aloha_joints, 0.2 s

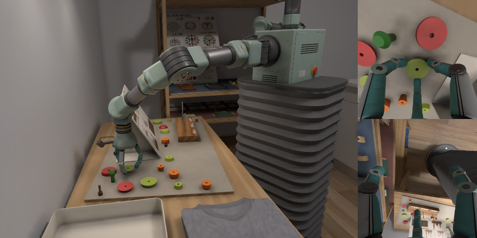R joints 110 59 -87 131 -111 121 82, 349 -260 1137, 0 0 -100, -64 77 0, 142, tips 0 -82 147, 71 41 147, -71 41 147. L joints 91 90 -129 75 -96 62 -22, 269 685 835, 0 0 -100, 97 23 0, 50, tips 0 32 147, 28 -16 146, -29 -17 146. Torso joints 427. Base. Camera -546 1075 1306, 74 -60 -30, -63 -77 -3
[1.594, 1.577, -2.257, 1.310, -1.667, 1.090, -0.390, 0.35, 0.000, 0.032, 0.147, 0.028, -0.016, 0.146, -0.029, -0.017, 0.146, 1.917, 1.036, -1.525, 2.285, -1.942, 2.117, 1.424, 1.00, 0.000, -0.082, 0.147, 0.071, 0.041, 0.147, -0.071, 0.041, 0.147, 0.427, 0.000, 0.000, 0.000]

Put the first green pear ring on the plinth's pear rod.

[1.628, 1.612, -2.204, 1.341, -1.750, 1.182, -0.400, 0.25, 0.000, 0.028, 0.145, 0.023, -0.014, 0.146, -0.024, -0.014, 0.145, 1.917, 1.036, -1.524, 2.285, -1.942, 2.117, 1.424, 1.00, 0.000, -0.082, 0.147, 0.071, 0.041, 0.147, -0.071, 0.041, 0.147, 0.427, 0.000, 0.000, 0.000]
